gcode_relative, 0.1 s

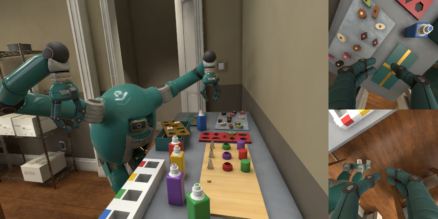R 332 -410 196, 0 0 -100, 11 -99 0, 12, tips 0 -15 145, 12 14 146, -12 14 147. L 365 351 147, 1 -1 -100, -46 -89 1, 32, tips 0 25 145, 12 -24 146, -12 -24 146. Base. Camera 1017 -602 378, -72 65 -23, 68 73 -9

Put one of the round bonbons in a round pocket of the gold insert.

T1 G91 G1 X0.0 Y0.0 Z0.0 A0.0 B0.0 C0.0 S11.6
T2 G91 G1 X-1.9 Y26.6 Z-0.8
